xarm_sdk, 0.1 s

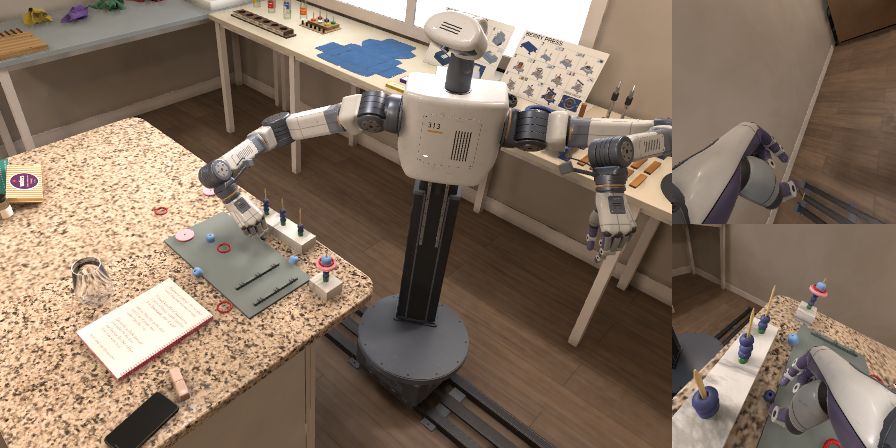R 324 -512 37, -22 14 -97, 55 83 0, 16, tips 15 25 124, 15 69 126, 6 43 74, -10 40 66, -22 39 60. L 490 350 281, 0 0 -100, -97 -25 0, 14, tips 15 -26 125, 15 -67 125, 6 -43 74, -10 -40 66, -21 -39 60. Base. Camera 1521 -50 1072, -77 -15 -62, -21 98 3
right.set_servo_cartesian([324.0, -512.3, 37.2, -179.7, -15.0, 146.3])
right.set_gripper_position(143)
right.move_thumb(14.8, 24.8, 124.4)
right.move_index(15.1, 68.6, 125.7)
right.move_middle(6.1, 43.3, 74.0)
right.move_ring(-9.7, 40.1, 65.9)
right.move_little(-21.5, 39.1, 59.7)
left.set_servo_cartesian([490.5, 350.3, 280.8, 179.8, -0.1, -75.3])
left.set_gripper_position(126)
left.move_thumb(15.0, -26.1, 124.5)
left.move_index(15.2, -67.3, 125.1)
left.move_middle(6.1, -43.5, 74.1)
left.move_ring(-9.8, -40.4, 66.4)
left.move_little(-21.0, -39.5, 59.5)
base.move(0.0, 0.0, 0.0)

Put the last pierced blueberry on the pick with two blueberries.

right.set_servo_cartesian([316.9, -507.7, 21.2, -179.7, -15.0, 146.3])
right.set_gripper_position(145)
right.move_thumb(14.9, 24.7, 124.5)
right.move_index(14.9, 69.0, 125.7)
right.move_middle(6.0, 43.3, 74.0)
right.move_ring(-9.8, 40.3, 65.3)
right.move_little(-21.0, 39.1, 59.5)
left.set_servo_cartesian([490.3, 350.3, 280.8, 179.8, -0.1, -75.3])
left.set_gripper_position(124)
left.move_thumb(14.9, -26.0, 124.5)
left.move_index(15.1, -66.9, 125.0)
left.move_middle(6.0, -43.7, 74.3)
left.move_ring(-10.1, -39.7, 65.7)
left.move_little(-20.7, -39.7, 59.3)
base.move(-0.1, -0.1, 0.0)
